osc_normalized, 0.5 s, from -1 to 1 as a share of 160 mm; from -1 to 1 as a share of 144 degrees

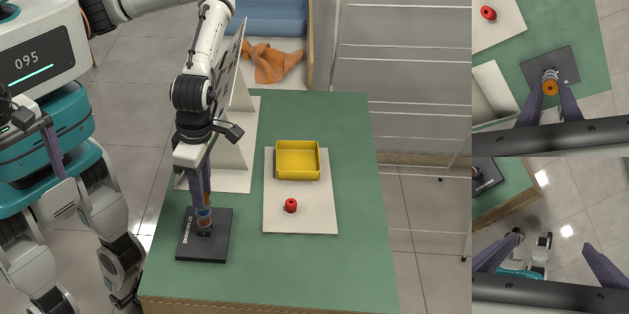R 337 -158 278, 0 0 -100, 0 -100 0, 128. L 469 129 132, 0 1 -100, 41 -91 -1, 29. Base. Camera 1024 -371 892, -50 55 -66, 75 66 -2

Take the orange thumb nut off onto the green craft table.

[0.000, 0.000, 0.000, 0.000, 0.000, 0.000, -1.00, 0.000, -0.002, 0.006, -0.002, 0.000, 0.098, 0.64, 0.000, 0.000, 0.000]
